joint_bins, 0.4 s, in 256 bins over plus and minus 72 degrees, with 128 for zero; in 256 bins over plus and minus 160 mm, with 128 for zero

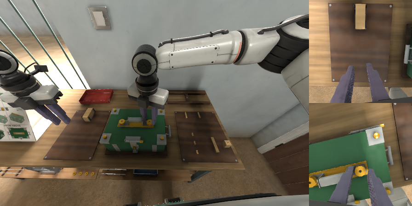R joints 106 15 -102 98 104 -81 109, 412 -13 947, 0 0 -100, -48 -88 0, 32. L joints 91 67 -85 104 92 -97 40, 439 356 952, -1 0 -100, 5 -100 0, 28. Torso joints 347. Base. Head -6 46. Camera 150 -8 1317, 69 -7 -72, -10 -99 0

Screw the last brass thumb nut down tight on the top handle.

139 144 133 137 137 119 122 120 128 128 128 128 128 128 128 56 128 128 128 128 128 128
